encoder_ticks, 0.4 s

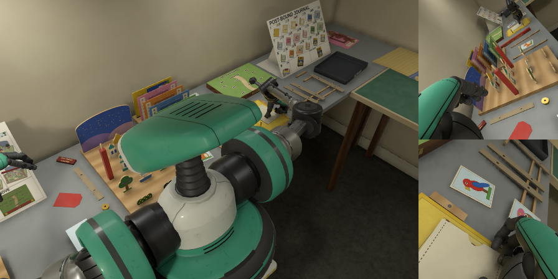R joints 43 78 -47 60 56 -66 79, 411 -732 0, 0 10 -99, 0 -99 -10, 25, tips 17 18 107, 17 73 106, 6 43 75, -10 40 66, -21 39 60. L joints 50 51 -5 92 104 -100 -48, 485 291 260, 7 -26 -96, -23 93 -27, 96, tips 15 12 123, 21 -106 124, 4 -106 125, -13 -107 122, -28 -104 102. Torso joints 229. Base. Camera -331 274 992, 56 -47 -68, -65 -76 0
2534,2940,1513,2735,2680,1296,2949,25,17,18,107,17,73,106,6,43,75,-10,40,66,-21,39,60,2614,2629,1995,3098,3231,911,1506,96,15,12,123,21,-106,124,4,-106,125,-13,-107,122,-28,-104,102,229,0,0,2048

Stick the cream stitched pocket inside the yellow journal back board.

2544,2937,1518,2718,2680,1294,2930,25,17,19,106,17,74,107,6,43,74,-10,40,66,-22,39,60,2614,2629,1995,3098,3231,911,1506,96,15,12,123,21,-106,124,4,-106,125,-13,-107,122,-28,-104,102,229,0,0,2048
